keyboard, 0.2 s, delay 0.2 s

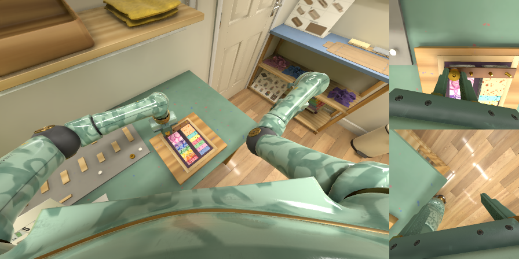R 412 520 376, 0 100 0, 99 0 11, 110. L -136 564 321, -1 100 0, 90 1 44, 24. Base. Camera 637, 0 86 52, 100 0 0

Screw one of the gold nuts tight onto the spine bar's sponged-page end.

L> e23 x23
